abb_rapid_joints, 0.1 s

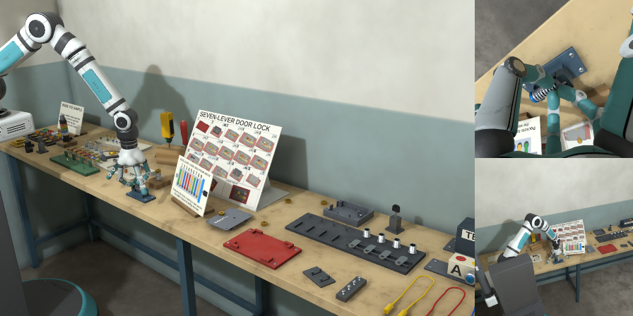R joints 67 48 100 0 32 -57, 269 -495 50, 0 0 -100, 98 -18 0, 10, tips 0 -13 133, 113 -36 129, 7 11 133, -8 10 132, -112 -36 130. Torso joints 748. Base. Camera -876 -1740 750, 77 53 -35, 55 -83 -5
MoveAbsJ [67.2,47.8,100.0,0.1,32.1,-57.2], vmax, fine, tool0;
g_MoveTo 10.2;
Set_thumb [0.0,-13.0,132.6];
Set_index [112.7,-36.4,129.1];
Set_middle [7.4,10.7,132.5];
Set_ring [-8.2,10.4,132.3];
Set_little [-112.2,-36.3,129.6];
Set_torso [748.3];
Set_base [0.0,0.0,0.0];

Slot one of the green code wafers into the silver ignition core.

MoveAbsJ [67.2,48.0,99.8,0.1,32.1,-57.2], vmax, fine, tool0;
g_MoveTo 9.1;
Set_thumb [0.0,-13.1,132.8];
Set_index [112.8,-36.4,129.0];
Set_middle [6.8,9.9,132.7];
Set_ring [-6.2,11.4,132.3];
Set_little [-112.5,-36.4,129.4];
